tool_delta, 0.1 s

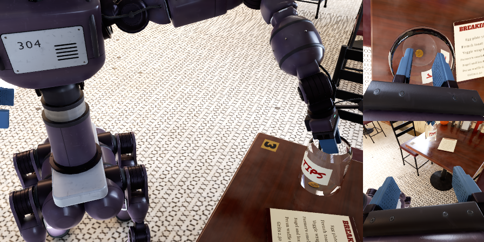R -364 419 621, 93 26 26, 29 -12 -95, 94. L 409 635 760, 40 90 -20, -46 0 -89, 36. Camera 782, 0 59 81, 100 0 0

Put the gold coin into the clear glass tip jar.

R500500500 L511500468500500500540
